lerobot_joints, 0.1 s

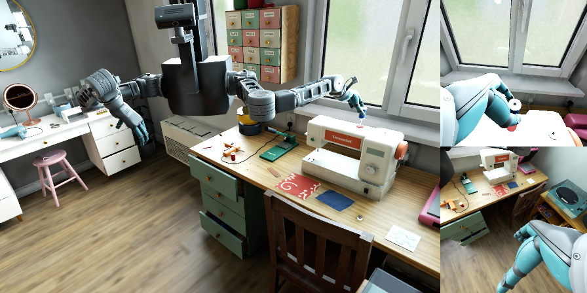R joints 93 32 -70 86 109 -107 -19, 480 -128 1211, -28 -40 -87, 3 90 -43, 96, tips 15 -12 123, 21 106 124, 4 106 125, -13 107 122. L joints 90 13 89 122 -78 -42 36, 58 776 1130, 17 58 -80, 96 -28 0, 12, tips 13 -27 124, 15 -65 126, 7 -44 66, -10 -42 59. Torso joints 394. Base. Camera 1297 443 1616, -85 -24 -47, -22 97 -9
{"right_j1.pos": 92.9, "right_j2.pos": 31.8, "right_j3.pos": -70.2, "right_j4.pos": 85.6, "right_j5.pos": 109.0, "right_j6.pos": -106.9, "right_j7.pos": -19.4, "right_grip.pos": 100, "right_thumb_x.pos": 14.9, "right_thumb_y.pos": -12.0, "right_thumb_z.pos": 123.1, "right_index_x.pos": 21.1, "right_index_y.pos": 105.7, "right_index_z.pos": 124.2, "right_middle_x.pos": 4.0, "right_middle_y.pos": 106.4, "right_middle_z.pos": 125.3, "right_ring_x.pos": -12.5, "right_ring_y.pos": 106.7, "right_ring_z.pos": 121.6, "left_j1.pos": 89.6, "left_j2.pos": 13.1, "left_j3.pos": 88.5, "left_j4.pos": 122.0, "left_j5.pos": -78.4, "left_j6.pos": -42.1, "left_j7.pos": 36.0, "left_grip.pos": 13, "left_thumb_x.pos": 12.7, "left_thumb_y.pos": -27.3, "left_thumb_z.pos": 124.3, "left_index_x.pos": 15.2, "left_index_y.pos": -65.2, "left_index_z.pos": 125.6, "left_middle_x.pos": 6.8, "left_middle_y.pos": -44.4, "left_middle_z.pos": 65.9, "left_ring_x.pos": -9.8, "left_ring_y.pos": -41.7, "left_ring_z.pos": 58.5, "t1.pos": 394.3, "forward.pos": 0.0, "left.pos": 0.0, "turn_left.pos": 0.0}

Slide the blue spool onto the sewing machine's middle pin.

{"right_j1.pos": 92.9, "right_j2.pos": 31.8, "right_j3.pos": -70.2, "right_j4.pos": 85.6, "right_j5.pos": 109.0, "right_j6.pos": -106.9, "right_j7.pos": -19.4, "right_grip.pos": 100, "right_thumb_x.pos": 14.9, "right_thumb_y.pos": -12.0, "right_thumb_z.pos": 123.1, "right_index_x.pos": 21.1, "right_index_y.pos": 105.6, "right_index_z.pos": 124.3, "right_middle_x.pos": 3.9, "right_middle_y.pos": 106.3, "right_middle_z.pos": 125.3, "right_ring_x.pos": -12.6, "right_ring_y.pos": 106.7, "right_ring_z.pos": 121.6, "left_j1.pos": 89.2, "left_j2.pos": 13.1, "left_j3.pos": 89.4, "left_j4.pos": 122.1, "left_j5.pos": -77.6, "left_j6.pos": -41.7, "left_j7.pos": 35.9, "left_grip.pos": 0, "left_thumb_x.pos": 14.7, "left_thumb_y.pos": -32.3, "left_thumb_z.pos": 123.3, "left_index_x.pos": 15.3, "left_index_y.pos": -60.2, "left_index_z.pos": 124.2, "left_middle_x.pos": 6.7, "left_middle_y.pos": -44.5, "left_middle_z.pos": 66.1, "left_ring_x.pos": -9.8, "left_ring_y.pos": -41.6, "left_ring_z.pos": 58.6, "t1.pos": 394.3, "forward.pos": -0.1, "left.pos": 0.0, "turn_left.pos": 0.0}
